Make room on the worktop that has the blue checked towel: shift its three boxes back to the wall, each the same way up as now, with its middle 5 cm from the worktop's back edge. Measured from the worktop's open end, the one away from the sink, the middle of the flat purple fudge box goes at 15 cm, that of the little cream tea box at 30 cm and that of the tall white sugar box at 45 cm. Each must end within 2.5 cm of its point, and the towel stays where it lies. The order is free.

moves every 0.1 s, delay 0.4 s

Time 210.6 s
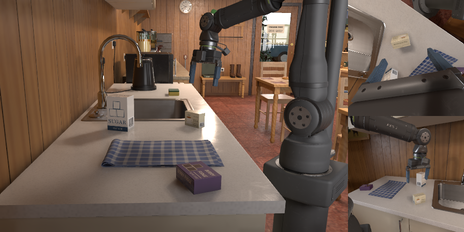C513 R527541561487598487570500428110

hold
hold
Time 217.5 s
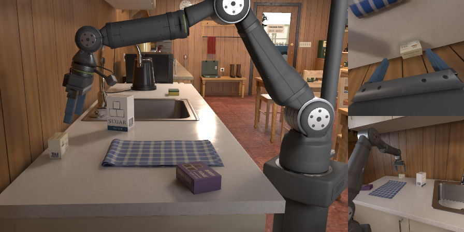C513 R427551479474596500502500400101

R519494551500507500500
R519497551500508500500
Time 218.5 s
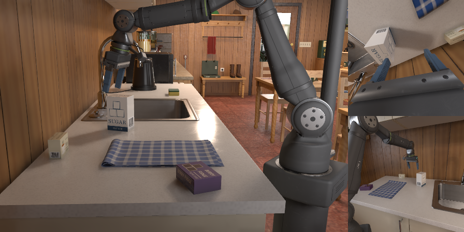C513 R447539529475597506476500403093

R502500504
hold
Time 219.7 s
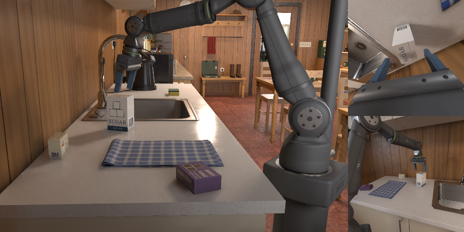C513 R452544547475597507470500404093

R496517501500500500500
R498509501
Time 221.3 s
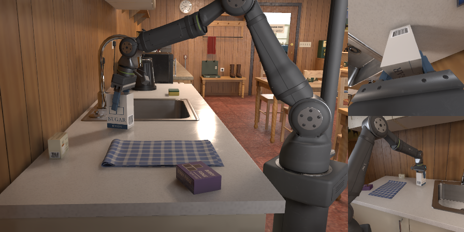C513 R447559548475597508470500404060

R498496498
hold
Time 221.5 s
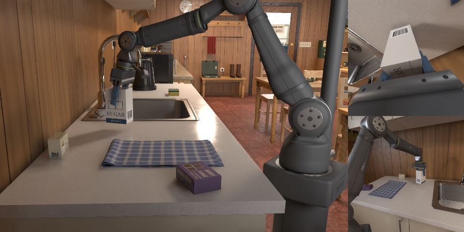C513 R446554547475597508471500404060

hold
R490498490500496500500
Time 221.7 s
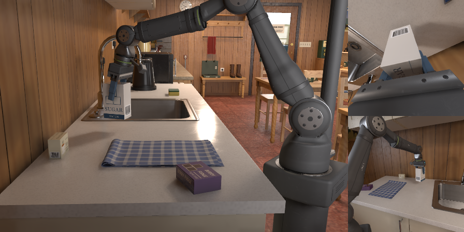C513 R444549545475597508470500404060

R479499478500491500500
R471500469500486500500
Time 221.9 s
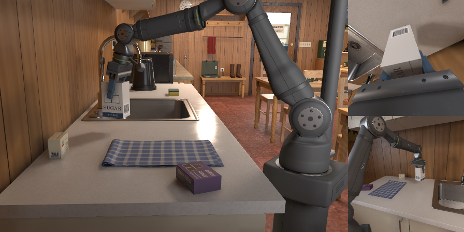C513 R444549544475597508470500404060

R469500466500483500500
R467501465500483500500
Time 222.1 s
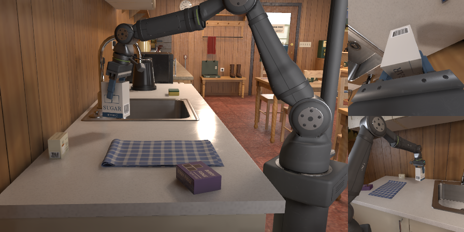C513 R444549544475597507471500404060

R467503466500484501500
R469506469500489501500
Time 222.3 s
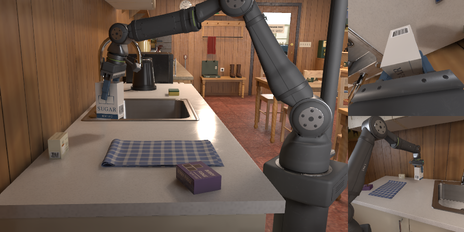C513 R438549538475597505479500402060

R472508472
R476511476
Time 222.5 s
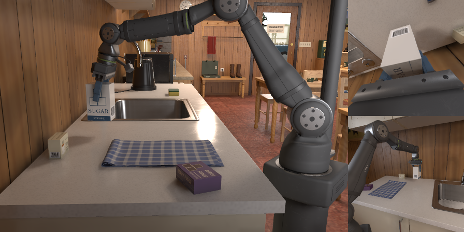C513 R431549530475597502493500400060

R481513481
R485516486
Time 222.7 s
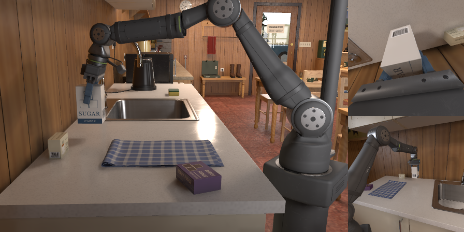C513 R424550523474597499504500400060

R489517490
R493515494
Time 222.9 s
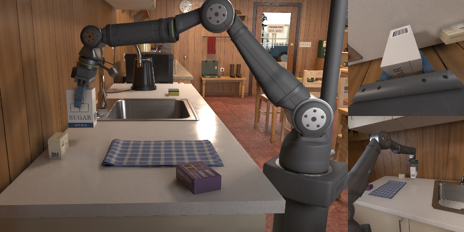C513 R418553517474597499505500400060

R496513497500500500524
R499507499
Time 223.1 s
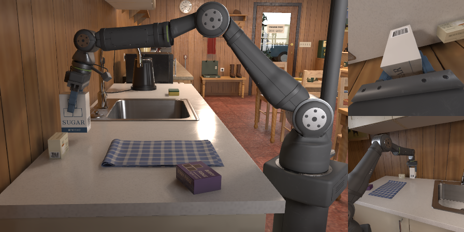C513 R414556514474597499505500400060

hold
hold
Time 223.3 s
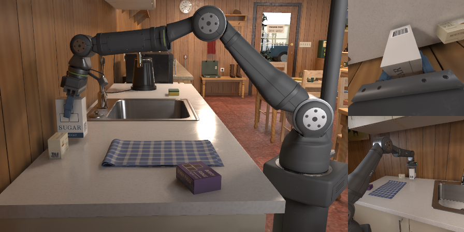C513 R412560512474597499505500400060

hold
hold
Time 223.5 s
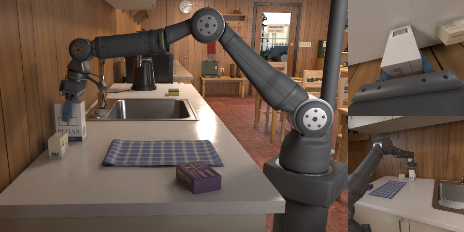C513 R411562511474597499505500400060

hold
hold
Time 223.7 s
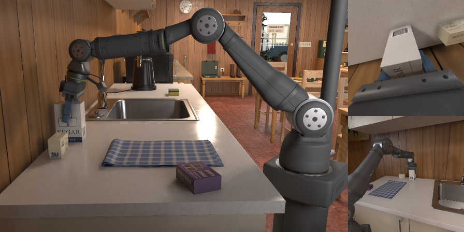C513 R411562511474596499505500400076

R506489500
R514477501
R522465501
R528461500
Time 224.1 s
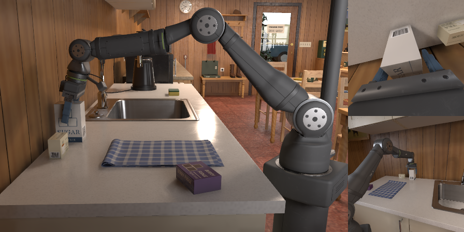C513 R411562511474597499505500400084

R535460498
R540465497500502499520
